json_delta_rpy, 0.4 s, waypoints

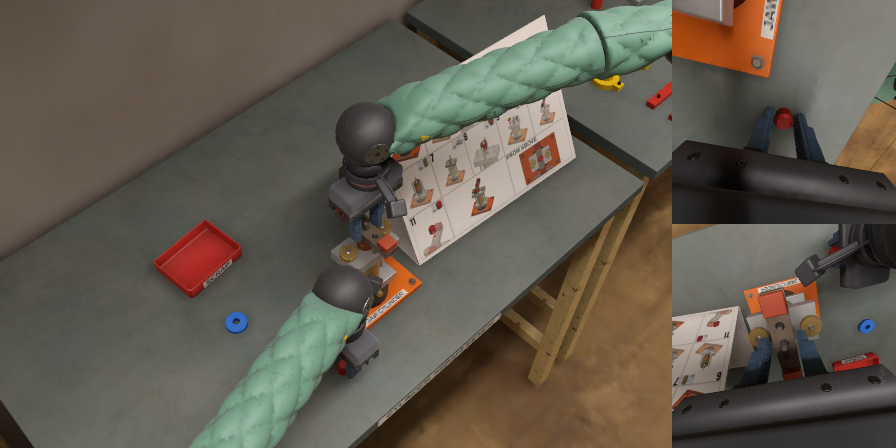R 709 -123 1053, 0 0 -100, 17 98 0, 33. L 645 19 879, 0 0 -100, -99 17 0, 27. Base. Camera 257 503 2060, 39 -47 -79, -79 -61 -2

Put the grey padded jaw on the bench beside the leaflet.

{"right": {"position": {"x": -0.3, "y": 0.1, "z": 2.5}, "grip": 0.00}, "left": {"position": {"x": -0.1, "y": 0.0, "z": 2.4}, "rotation": {"roll": 0.0, "pitch": -0.1, "yaw": 0.0}, "grip": 0.31}, "base": {"forward": -0.1, "left": -0.1, "turn_left": 0.0}}
